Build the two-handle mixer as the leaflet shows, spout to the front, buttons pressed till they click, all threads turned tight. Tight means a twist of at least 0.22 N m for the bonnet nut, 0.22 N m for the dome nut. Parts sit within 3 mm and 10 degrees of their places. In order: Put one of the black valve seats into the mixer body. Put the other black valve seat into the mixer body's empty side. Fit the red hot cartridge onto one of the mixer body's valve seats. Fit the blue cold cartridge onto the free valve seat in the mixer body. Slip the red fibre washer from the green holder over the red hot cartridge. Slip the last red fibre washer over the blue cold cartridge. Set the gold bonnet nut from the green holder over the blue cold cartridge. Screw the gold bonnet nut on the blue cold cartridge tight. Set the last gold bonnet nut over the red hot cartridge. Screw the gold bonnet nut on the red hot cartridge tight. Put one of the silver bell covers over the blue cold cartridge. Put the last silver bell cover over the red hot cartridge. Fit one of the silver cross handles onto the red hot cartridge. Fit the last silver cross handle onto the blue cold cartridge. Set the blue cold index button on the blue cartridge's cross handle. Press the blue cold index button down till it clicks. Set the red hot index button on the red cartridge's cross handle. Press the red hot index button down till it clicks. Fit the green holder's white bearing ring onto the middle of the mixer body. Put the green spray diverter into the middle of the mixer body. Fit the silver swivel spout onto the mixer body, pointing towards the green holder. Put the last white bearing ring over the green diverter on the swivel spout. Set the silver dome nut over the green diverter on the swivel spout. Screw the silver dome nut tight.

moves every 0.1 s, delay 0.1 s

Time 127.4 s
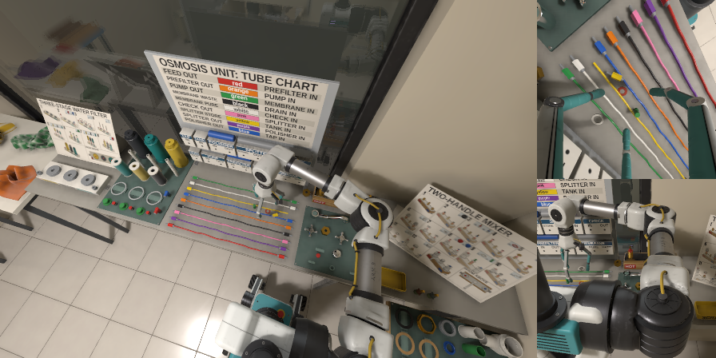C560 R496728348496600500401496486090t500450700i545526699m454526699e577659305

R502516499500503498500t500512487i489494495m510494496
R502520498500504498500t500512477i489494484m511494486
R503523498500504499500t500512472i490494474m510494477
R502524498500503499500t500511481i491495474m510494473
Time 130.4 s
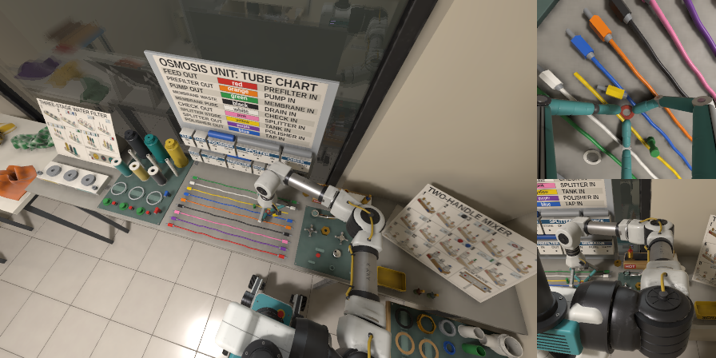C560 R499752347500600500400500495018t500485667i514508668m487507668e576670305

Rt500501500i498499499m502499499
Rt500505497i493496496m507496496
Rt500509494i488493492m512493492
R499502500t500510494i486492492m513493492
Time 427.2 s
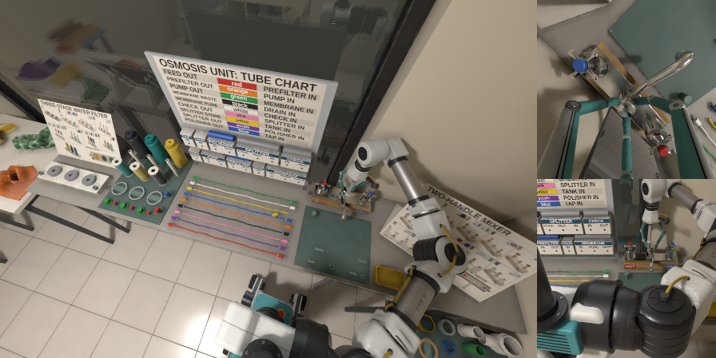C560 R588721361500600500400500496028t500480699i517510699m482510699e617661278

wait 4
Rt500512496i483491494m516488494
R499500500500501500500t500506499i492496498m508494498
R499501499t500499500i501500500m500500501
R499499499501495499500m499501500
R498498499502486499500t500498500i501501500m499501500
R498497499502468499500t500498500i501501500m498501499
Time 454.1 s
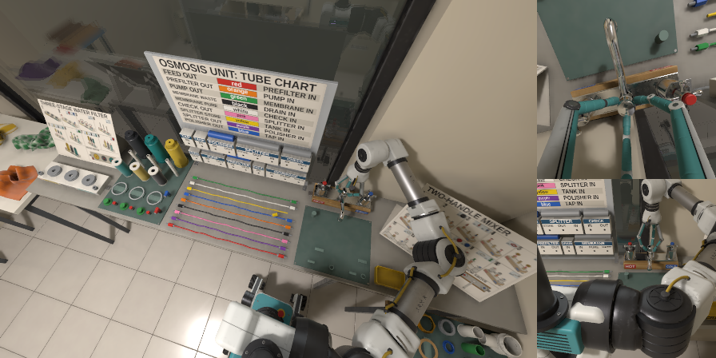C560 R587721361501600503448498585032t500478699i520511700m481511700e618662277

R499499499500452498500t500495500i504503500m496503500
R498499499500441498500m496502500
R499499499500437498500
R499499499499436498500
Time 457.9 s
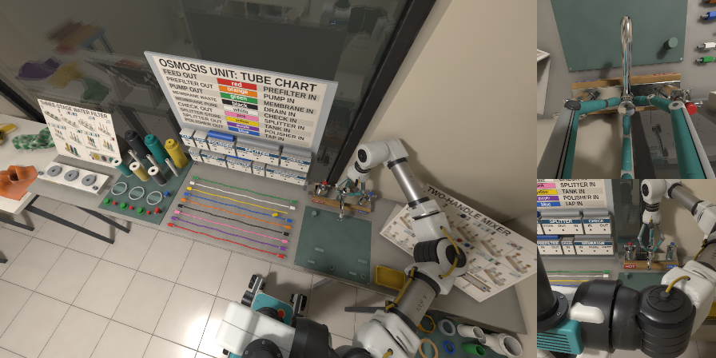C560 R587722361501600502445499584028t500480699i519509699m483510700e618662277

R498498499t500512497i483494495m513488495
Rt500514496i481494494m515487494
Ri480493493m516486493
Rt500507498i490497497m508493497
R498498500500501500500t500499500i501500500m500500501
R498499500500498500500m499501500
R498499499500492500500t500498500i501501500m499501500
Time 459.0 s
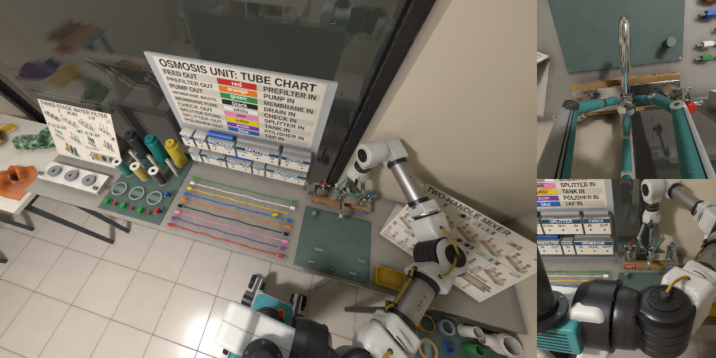C560 R587722361501600502428499570036t500476699i522511700m480512700e618662277

R499499499500436498500i501502500
R499499500499435498500
R499498499499435498500
R498499499499435498500
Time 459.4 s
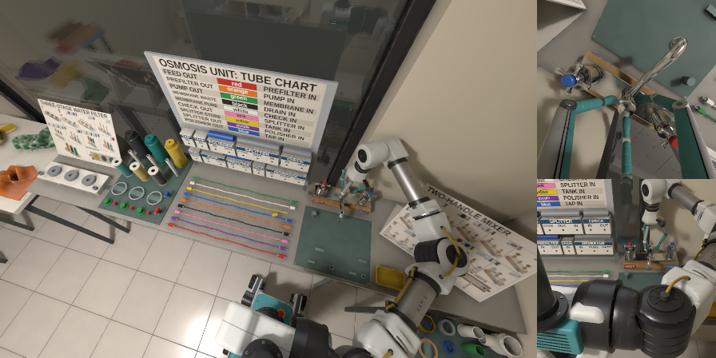C560 R587722361501600502400501497042t500473699i524513700m476514700e618661277

R498499499500434498500
R498499499500434498500
R499498499500434498500
R499498499499435498500
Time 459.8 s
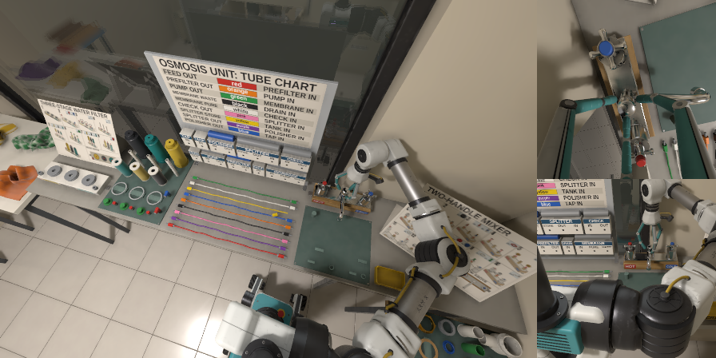C560 R587722361501600503422503437042t500473699i524514700m476514700e618660276

R499498500499446499500
R499499500500465499500
hold
R499499499
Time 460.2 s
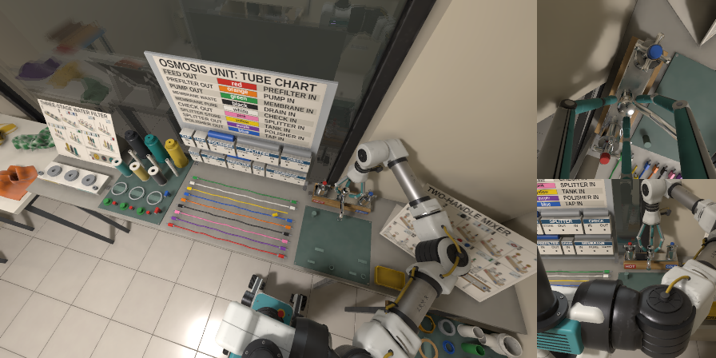C560 R587722361501600503467503406042t500473699i524514700m476514700e618660276

Rt500505500i495497500m505497500
Rt500510501i490495500m510494500
Rt500503500i495498499m505497499
Rt500507498i490494497m510494497
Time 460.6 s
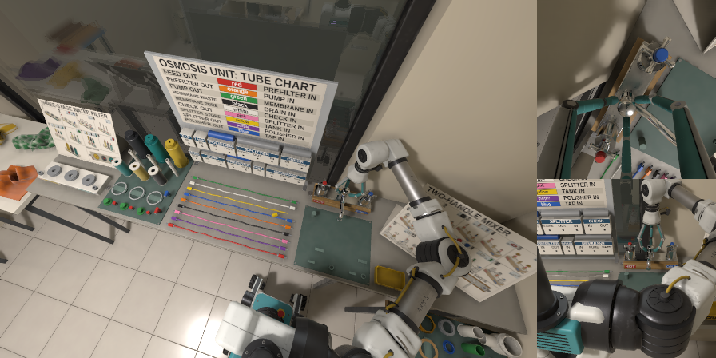C560 R587722361501600503469503405032t500478700i519511700m481511700e618660276

Rt500511495i484491493m516491493
Rt500513496i483490494m518490494
R498498499500511500500
R498498499500532501500t500511497m517491494
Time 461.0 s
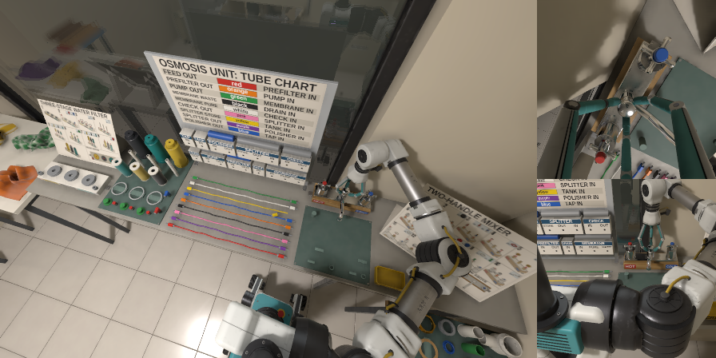C560 R587722361501600503464503407029t500480698i519510699m482510699e618660276

R498498499500551501500i483491494
R499498499500563502500i482492494m515490494
R499498499501567502500i481496494m513487494
R499498499501568502500i480499495m511484495
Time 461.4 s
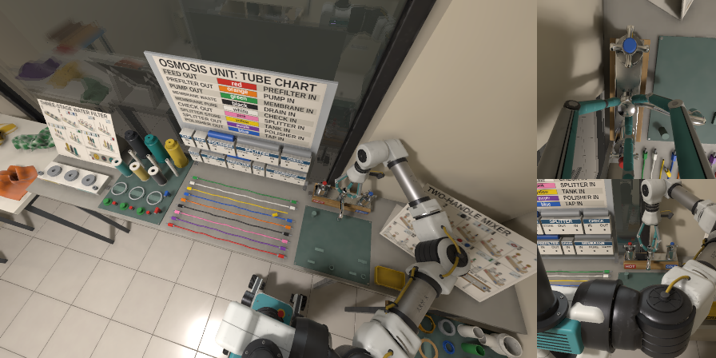C560 R587722361501600503414502450028t500480698i520505699m486515699e618661276

R498498499501569502500i479500495m510482495
R498498500500569502500i479501495m509481495
R498498501500569502500i481504495m508477494
R498498502501569501500i481507496m507475494
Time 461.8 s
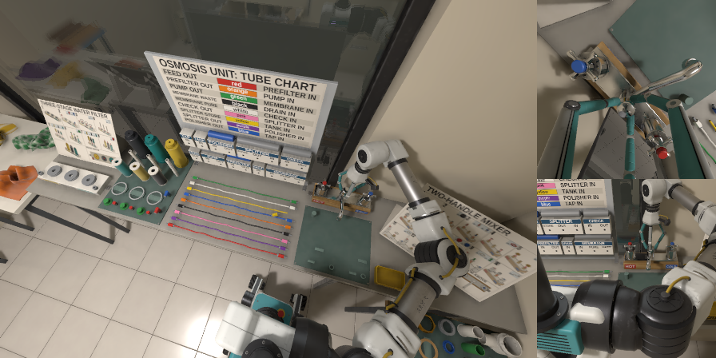C560 R587722361500600502401500514027t500480698i518502698m487518699e618662277

R499499500500481499500t500512497i481509496
R501499500
Rt500514496i492494497m501477495
Ri497490498
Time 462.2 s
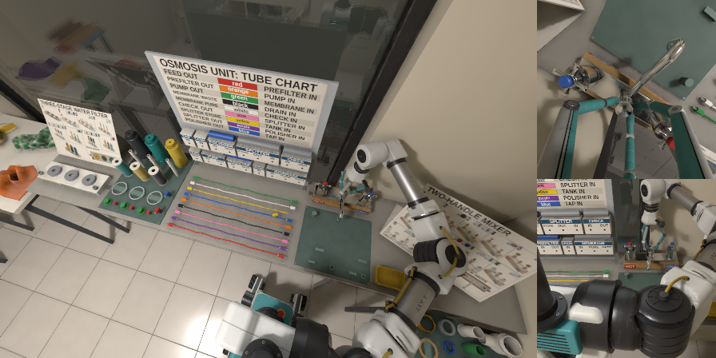C560 R587722360501600502400501506027t500477699i506516697m485514699e619662277

Ri502488499m509478494
Rt500523492i494481495m517472489
Rt500530488i486477491m523469485
R501499500t500531488m523468485
R500499498501501500500t500528490i486477491
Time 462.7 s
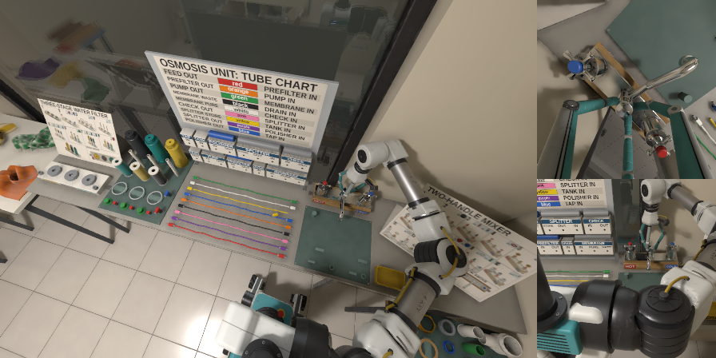C560 R587722360501600502400501497026t500478699i507514697m485513698e619662276

R499499497501506500500i487476491
R500499497501514500500i489476492m522469486
R500499498500521500500
R501499498500525500500i491477493m520469486
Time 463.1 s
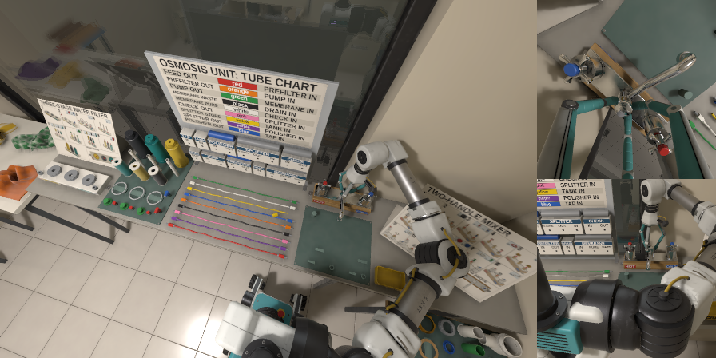C560 R587722360500600503401500513025t500476699i509511697m486512698e619662275

R501499497500527500500
R502499498500528500500i491480493m518467486
R503499498500529501500
R503499498500529501500
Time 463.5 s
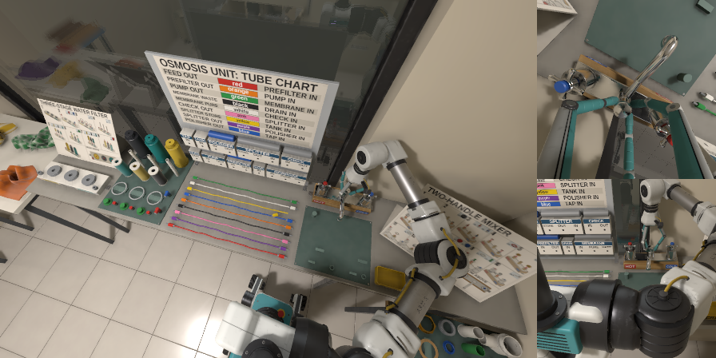C560 R587722360501600503408499538024t500476699i511507697m489514698e619663275

R503499498500524500500
R503499497500516500500i489485494m513464487
hold
Rt500530489i489491495m514462486
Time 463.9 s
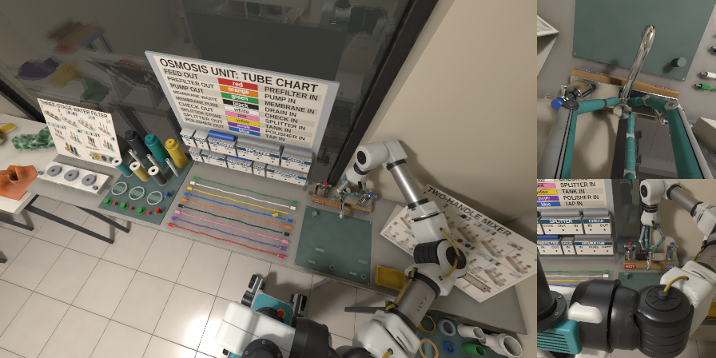C560 R587722359500600503418499557022t500478698i512502697m490515698e620663275

hold
R504498499
R499499499500500500500t500527490i488491495m513460486
hold
hold
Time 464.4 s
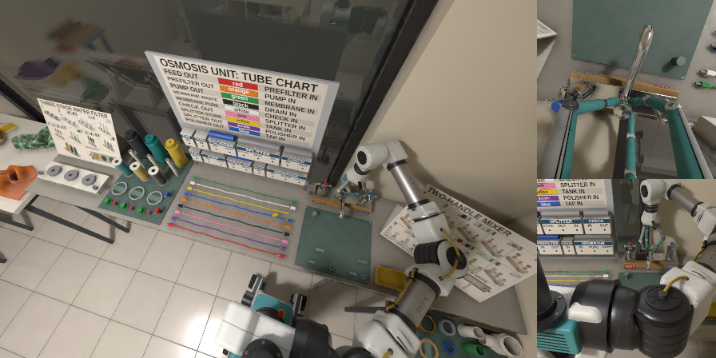C560 R586722359500600503418498557021t500478698i511502697m490515698e620663275

Ri489493495
hold
R499499499
hold
hold
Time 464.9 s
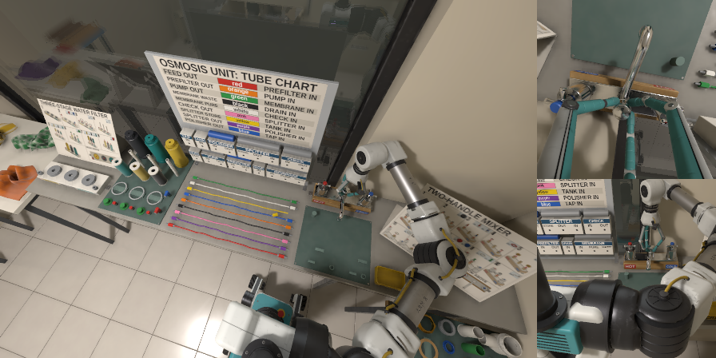C560 R585722360500600503418498557020t500478698i509502696m490515698e619663276

Ri489494496m514461485
R499499499500500500500
hold
Ri490495496
hold
Rt500524492i492497497m519471487
R502498500500501499500t500510497i497498499m506486496
R506498500t500499500i501500500m499500500
R506498501500499499500i501500500m498500500
R506498502500495499500t500498500i501500499m497499500
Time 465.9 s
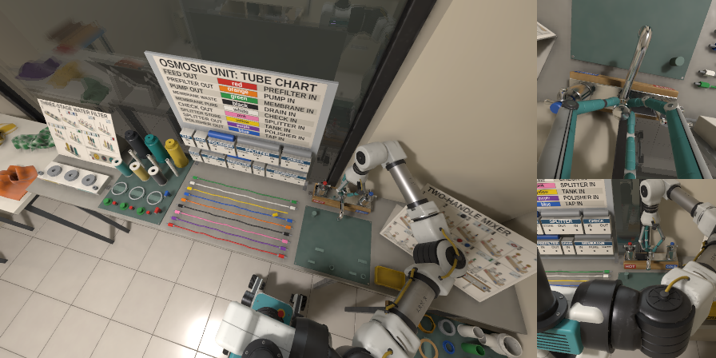C560 R586722360500600503418499558024t500477698i512504697m491518698e619663276

R505498503500492499500t500498500i500500499m496498500
R504499503501489499500t500496500i500500499m494498500
R503499502501474499500m495498500
R501499501500454498500t500499500i496497498m497498500
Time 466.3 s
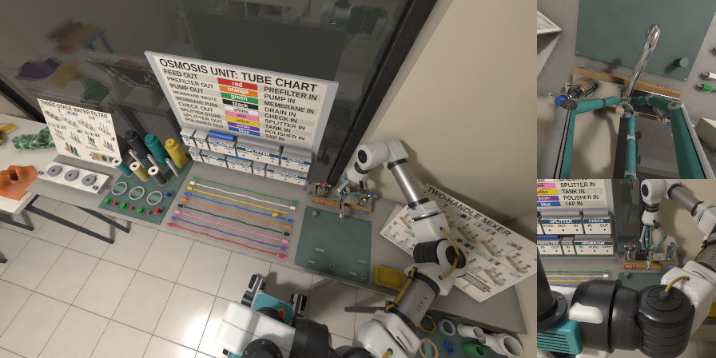C560 R588722361500600503412499547033t500473698i517508698m485517698e619663276

R500499500500438498500t500502500m499499500
R500499500500430497500t500504500i494493497m501500500
R500499500500427497500i494492497
R500499500500426497500i493492497
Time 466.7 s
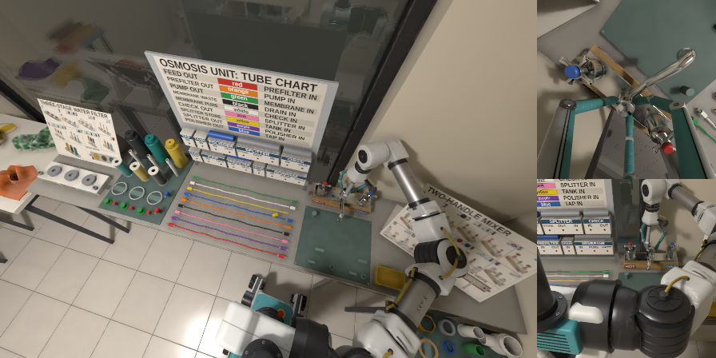C560 R588722361500600503402501478031t500476698i517510698m484517698e619662276

R500499500500425497500i493490497
R499499501500427498500i491492497
R499498501500444498500i491491497
R498498501500466499500i490492497m501500500
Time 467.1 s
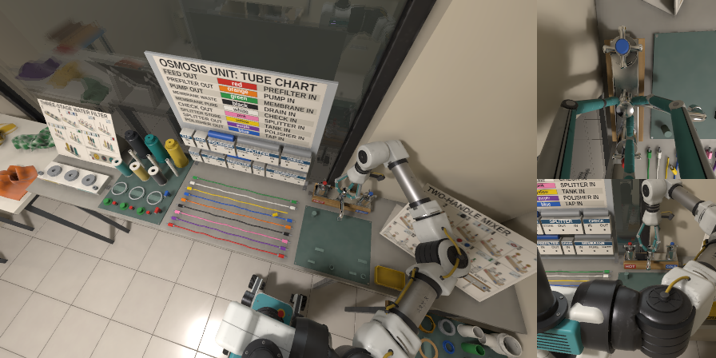C560 R588722361500600503446503416030t500476698i517507697m484517698e619661276

Ri490491496
Rt500498501i498499500m495495501
Rt500497501i502502501m498493501
Ri503503501
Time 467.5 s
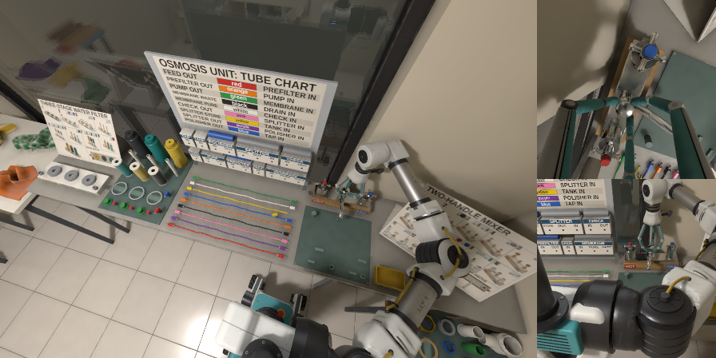C560 R588722361500600503457503410031t500475699i516508698m482515699e618661276

Rt500502500i497499500
Rt500514496i482491494m515490494
Rt500524493i470483488m527483488
Rt500524491i466481484m532481485
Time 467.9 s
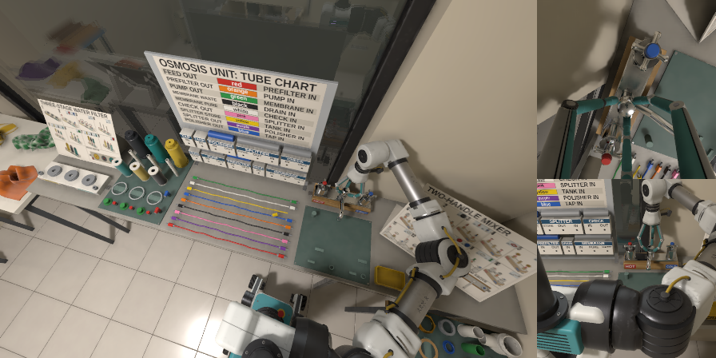C560 R587722361500600503458503409028t500479698i517510699m482511699e618661276

hold
Rt500522492
R498499499500507500500
R498499499500515500500
R498499499500522501500
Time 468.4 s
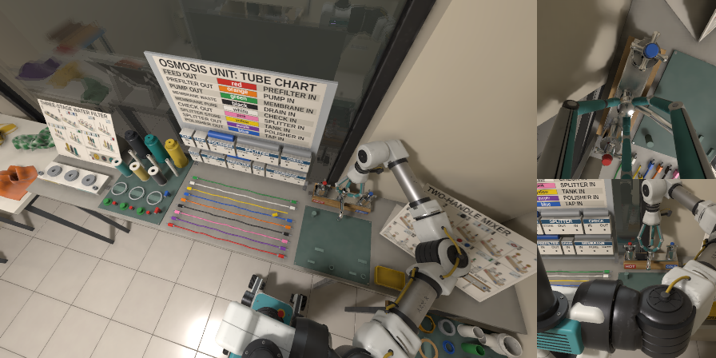C560 R587722361501600503450503414027t500480697i518508698m484511698e618661276

R499499499500525501500
R499499499500527501500
R500499499500527500500i464487485m527479487
R499499499501521500500i462488484m525477486
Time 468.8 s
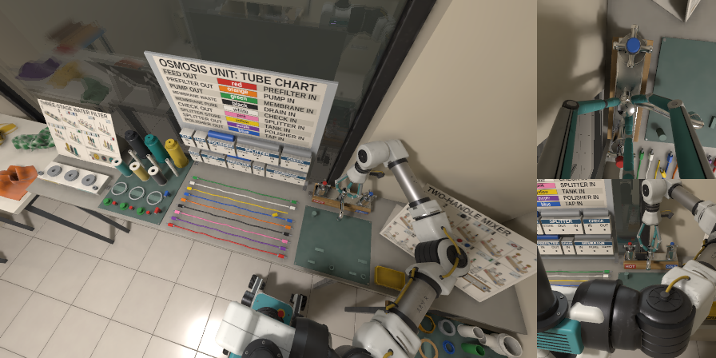C560 R587722361500600503430502429027t500480697i520504698m487514698e618661276

Ri461491485m523475487
Ri461492485m523472487
Ri463495486m524470486
hold
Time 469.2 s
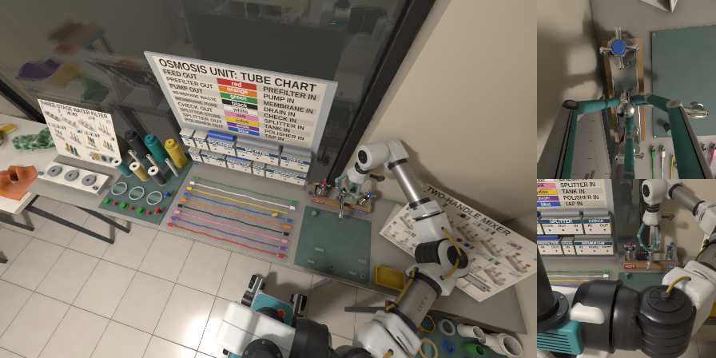C560 R587722361501600503422503437026t500480697i517503698m486515698e619662276

R498498501500500500500i463497486m523469486
Ri462498486m522468486
Ri462498485m522467485
Ri461499485m521466485
R498498500500501500500
R498498500500506500500i462500486m521465485
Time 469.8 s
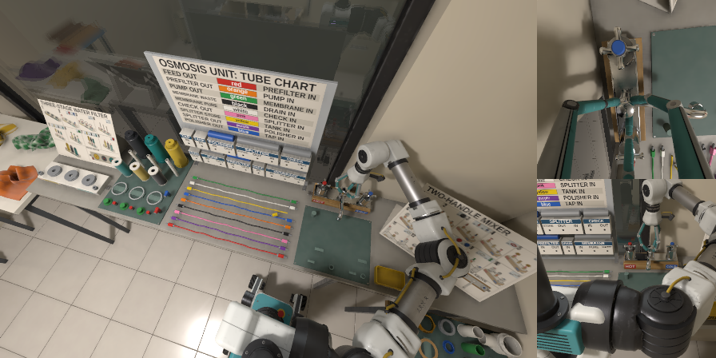C560 R587722361500600503422502437026t500480697i516504698m485515698e618661276

R498498500501514500500
R498498500501520500500i462502486m521464485
R498498501501520500500
R498498501501517501500i463505486m520461484
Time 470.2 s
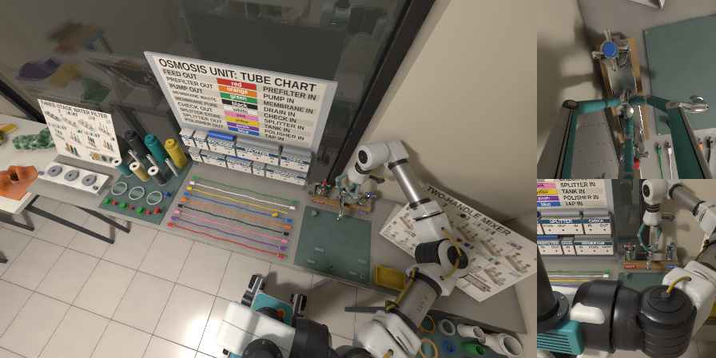C560 R588722360501600503413502450025t500480697i515503698m484515698e618662276

R498498502500513500500
R499499500500499500500t501522493i463506487
hold
hold
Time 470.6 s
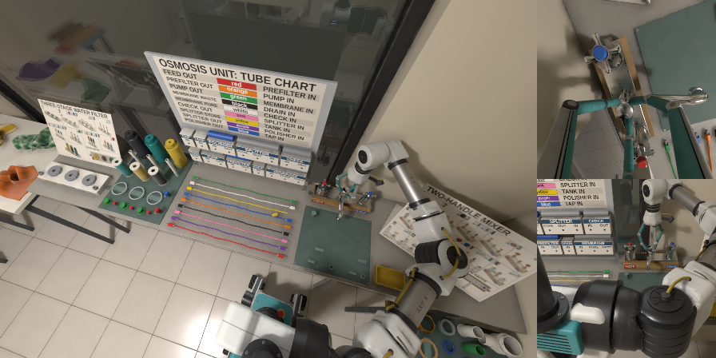C560 R588722360500600503412502453025t500480697i513505698m483515698e619662276

hold
hold
R498498500500494499500t500517494i473500490m521470487
R498498499500488499500t500507498i490500497m508489497
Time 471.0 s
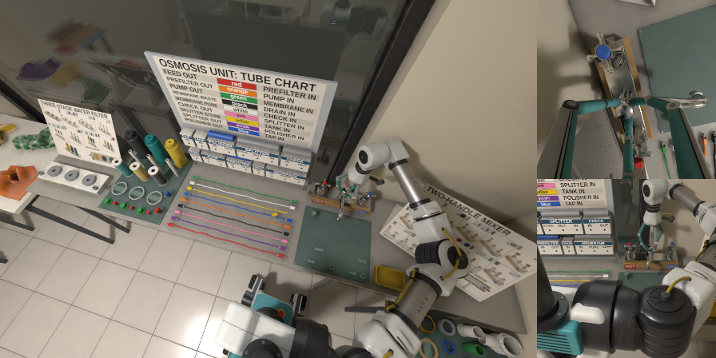C560 R588722360501600502414502450026t500480697i513505698m482515699e619662276

R498498499500488499500t500499500i501500500m500501500
Rt500499500i501501500m499501500
Rt500499500i501501500m499501500
Rt500499500i501502500m498501500
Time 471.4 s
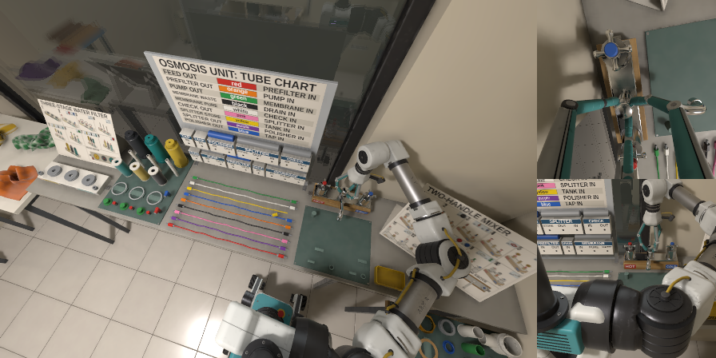C560 R588722360501600503418502442031t500477698i516506698m480516699e619662275

Rt500499500i502502500
Rt500499500
Rm501500500
Rm501500500
R499493499
R499483499i501501500m500499500
R497473495t500499501i505504501m498498500
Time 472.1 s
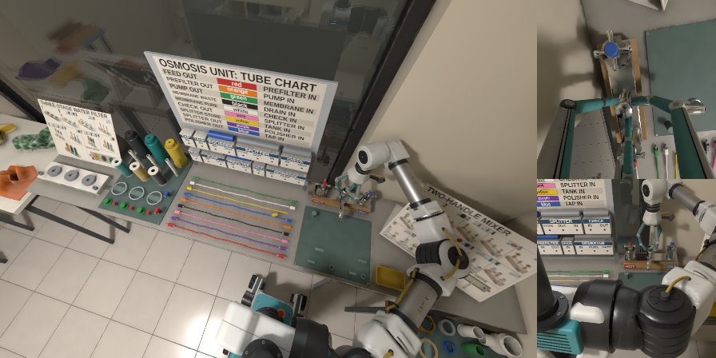C560 R588720359501600503418502443034t500476698i517508698m480517699e619661275

R494468487t500498501i506505501m497498500
R490469473t500498501
R485474457499500500500m498499501
R481482444t500495501i504503501m495501501
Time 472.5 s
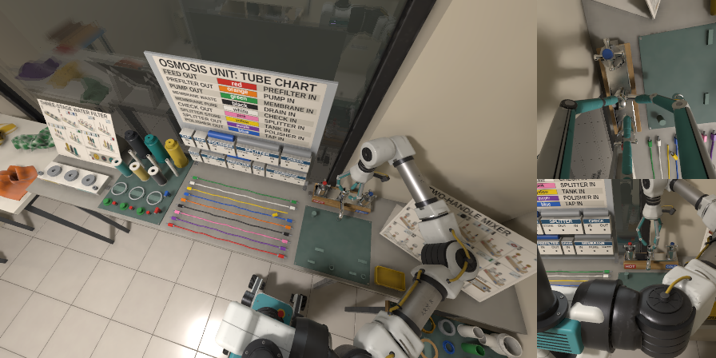C560 R585710351501600503418502443041t500474699i523513699m477514699e622657272

R478490437498500501500e523492466
R479501438e521494467
R481514444498500501500i502501500e519500468
R485523458t500499500
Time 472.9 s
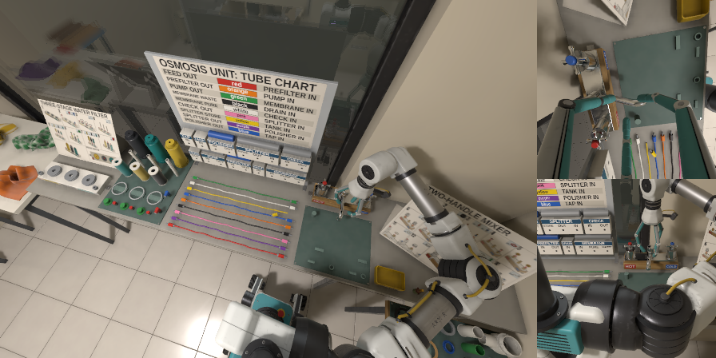C560 R578711332501600502418502443049t500469700i527515700m473516700e629656262

R490526475
R494520488498500500500
R497512496
hold
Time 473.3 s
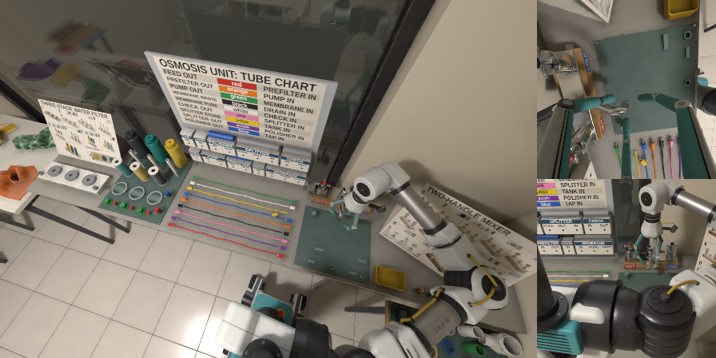C560 R577718327500600500418500443050t500469700i527516700m473516700e630659258

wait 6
R498499500
hold
hold
R499500499
R499502499
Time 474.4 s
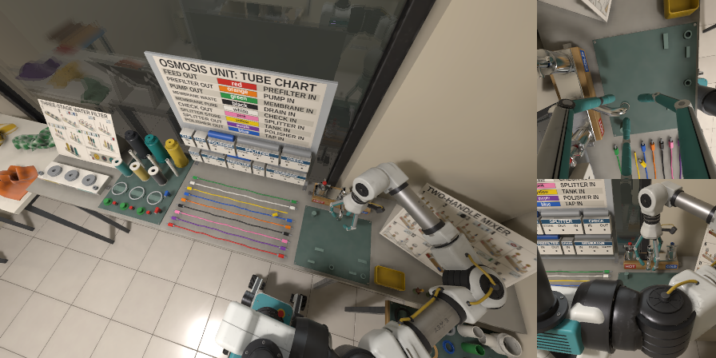C560 R576718327500600500418500443050t500469700i527516700m473516700e630659259

R499503499
R499504500
R499504500
R499505499
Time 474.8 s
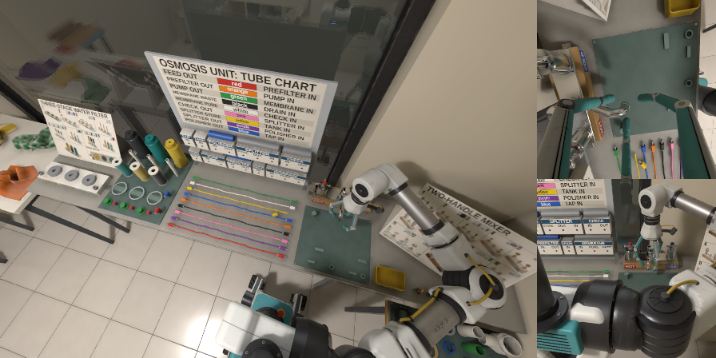C560 R577719327500600500418500443050t500469700i527516700m473516700e630660259

R499505499
R499504499
R499504499
R499504499
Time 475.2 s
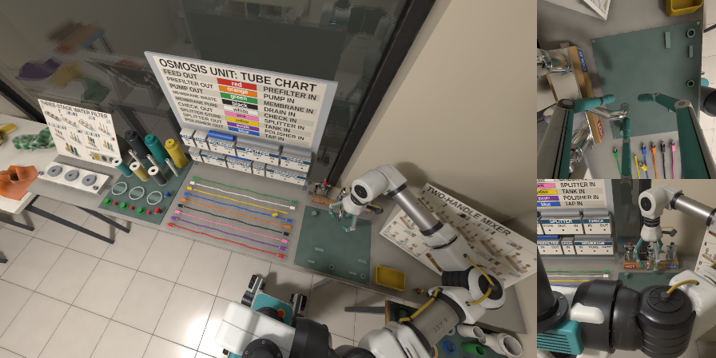C560 R577721327500600500418500443050t500469700i527516700m473516700e630661258

R500503498
R501501498
R503500497
R503499497
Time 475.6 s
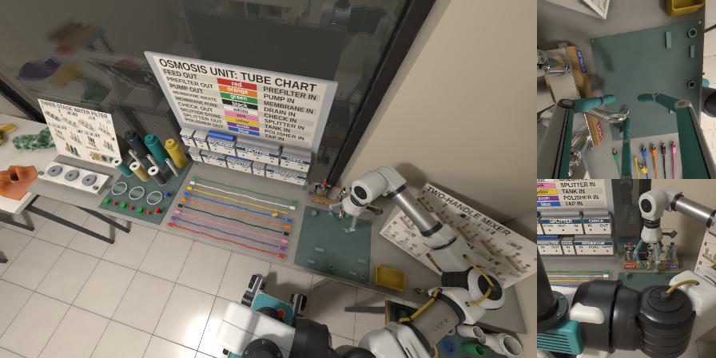C560 R577722327500600500418500443050t500469700i527516700m473516700e631661257

R504499497
R504499497
R505499497
R506499497m502499499
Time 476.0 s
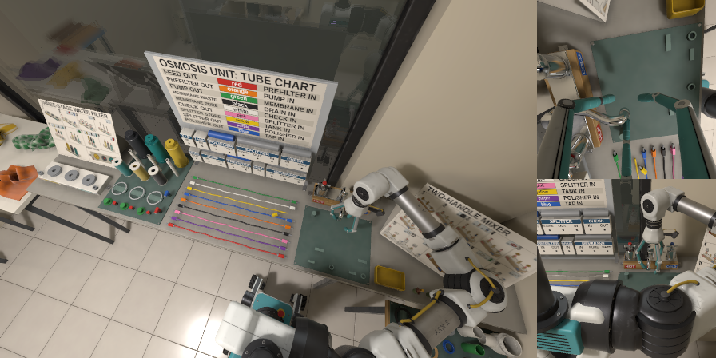C560 R579723326500600500418500442052t500469700i527516700m470517700e632661256

R506499496m504498499
R506499496
R506499496m507495499
R506499496500500500500m509494498
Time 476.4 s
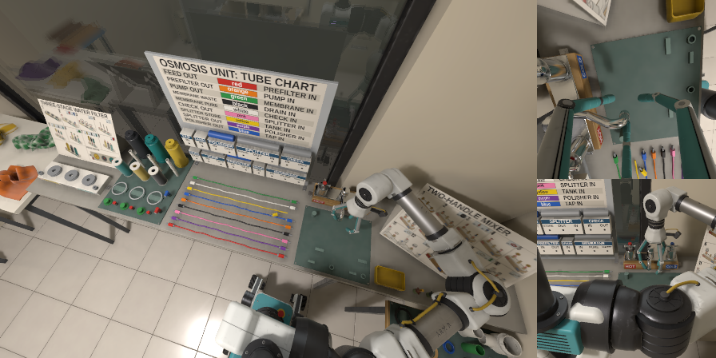C560 R581722325500600500418500442055t500469700i527516700m466520701e633661254

R506499497m511493498
Rm513492497
Rm516491497
Rm517490497
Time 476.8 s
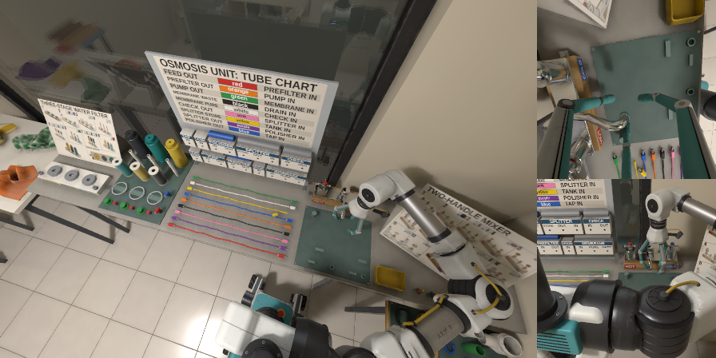C560 R582722325500600500418500442056t500469700i527516700m465521700e634661253

Rm518489496
Rm519488496
Rm520487495
Rm519487495
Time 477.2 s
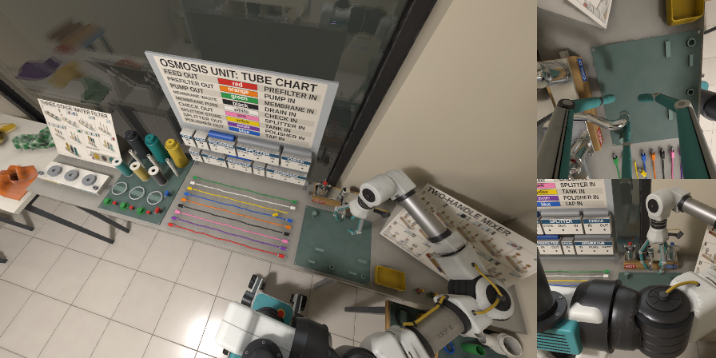C560 R583722325500600500418500442053t500469700i527516700m469518700e634661252

Rm519488495
hold
Rm516490496
hold
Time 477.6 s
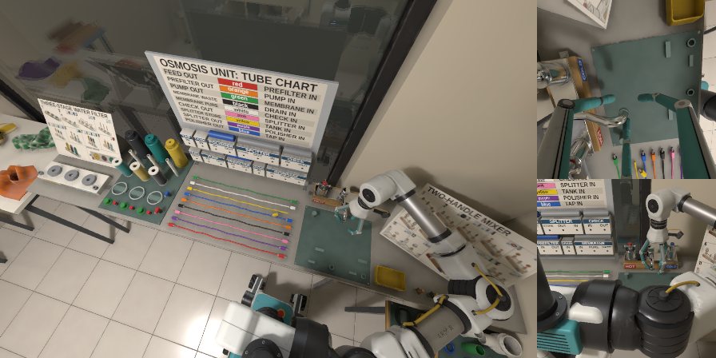C560 R583723325500600500418500442048t500469700i527516700m475515699e634661252

hold
Rm512492497
Rm510492497
Rm509493497
